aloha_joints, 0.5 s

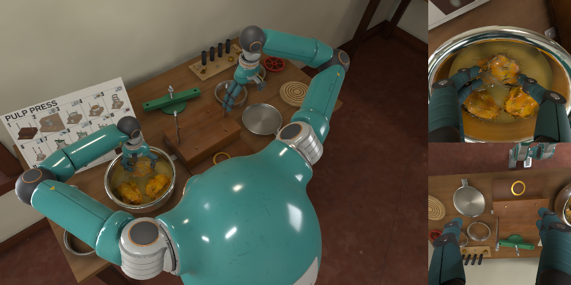R joints 70 86 -20 129 113 -111 -24, 332 -287 306, 0 0 -100, 0 100 0, 126, tips 0 -75 146, 12 74 147, -12 74 147. L joints 94 51 -82 110 -96 79 -42, 430 96 89, 1 1 -100, -53 -85 -1, 61, tips 0 40 146, 12 -39 147, -12 -38 147. Torso joints 450. Base. Camera -184 240 1104, 44 -35 -83, -59 -80 2
[1.638, 0.882, -1.425, 1.918, -1.682, 1.382, -0.730, 0.48, 0.000, 0.040, 0.146, 0.012, -0.039, 0.147, -0.012, -0.038, 0.147, 1.227, 1.495, -0.352, 2.255, 1.966, -1.934, -0.414, 1.00, 0.000, -0.075, 0.146, 0.012, 0.074, 0.147, -0.012, 0.074, 0.147, 0.450, 0.000, 0.000, 0.000]

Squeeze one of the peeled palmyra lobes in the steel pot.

[1.575, 0.850, -1.459, 1.871, -1.747, 1.328, -0.782, 0.40, 0.000, 0.040, 0.146, 0.012, -0.039, 0.147, -0.012, -0.038, 0.147, 1.233, 1.487, -0.359, 2.248, 1.961, -1.939, -0.415, 1.00, 0.000, -0.075, 0.146, 0.012, 0.074, 0.147, -0.012, 0.074, 0.147, 0.449, 0.000, 0.000, 0.000]
